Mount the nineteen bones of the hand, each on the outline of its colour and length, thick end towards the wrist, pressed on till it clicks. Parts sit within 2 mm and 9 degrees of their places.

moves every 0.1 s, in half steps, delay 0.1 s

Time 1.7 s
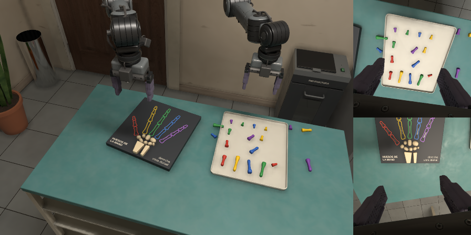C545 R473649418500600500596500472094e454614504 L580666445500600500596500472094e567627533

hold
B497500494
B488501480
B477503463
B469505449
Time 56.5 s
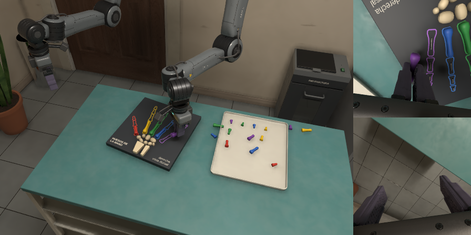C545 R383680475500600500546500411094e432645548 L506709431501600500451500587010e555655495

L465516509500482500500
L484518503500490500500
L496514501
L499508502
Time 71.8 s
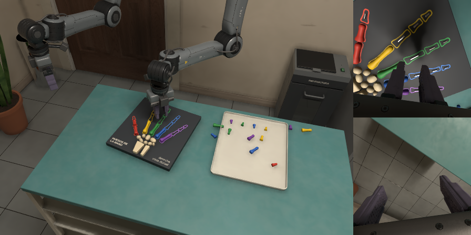C545 R383680475501600500546499411094e432645548 L494708455500600500591500542027e562659511

L621500493501474498500
L622500491500474500500
L620502491500472500500
L619502493501472498500
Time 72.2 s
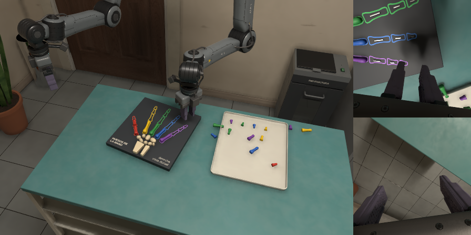C545 R383680475501600500546499411094e432645548 L521708453499600500580501560027e577659521

L619502493501474498500
L619502493501474498500
L619502493500474500500
L620500491500474500500
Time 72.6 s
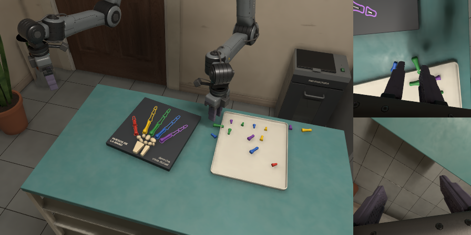C545 R383680475501600500546499411094e432645548 L548709452500600500566500575027e581658532

L619500493501474498500
L620502491501474498500
L620502491500472500500
L619502493500472500500
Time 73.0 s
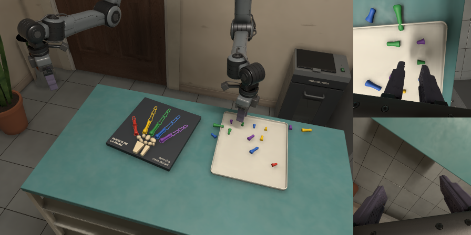C545 R383680475500600500546499411094e432645548 L575709451500600500549500587027e578658536

L619502493501474498500
L620502491501474498500
L620500489501474498500
L618500490501474498500
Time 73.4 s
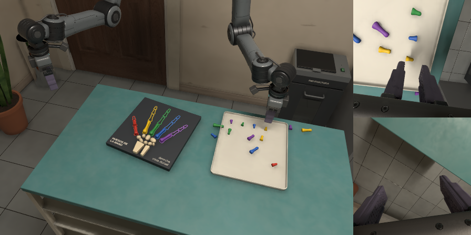C545 R383680475500600500546499411094e432645548 L602709449499600500530500596027e576659530

L618502490498474499500
L613506491498474499500
L607510491501476498500
L587518492501480498500
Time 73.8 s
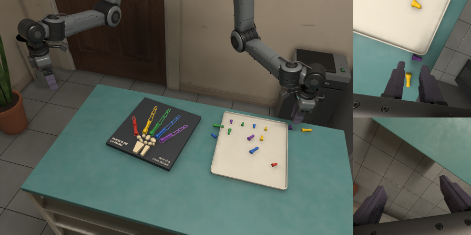C545 R383680475500600500546499411094e432645548 L629709448499600500510500600027e579659518

L565526495500486500500
L535530497500492500500
L516528497
L505518498
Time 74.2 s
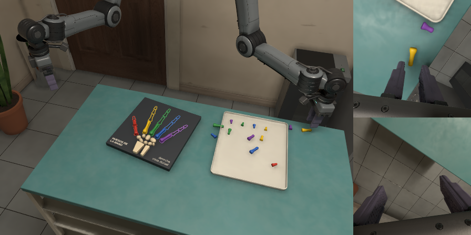C545 R383680475500600500546499411094e432645548 L644714447499600500498500600027e582657507

L501510498
hold
hold
hold
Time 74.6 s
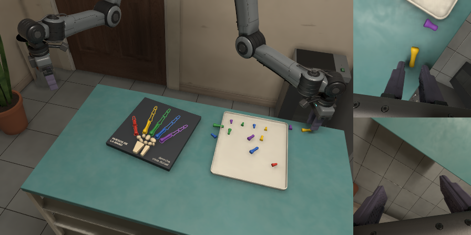C545 R383680475500600500546500411094e432645548 L645717447500600500498500600027e581657505

L498508499500498500500
L496518499
L496524499
L498526499
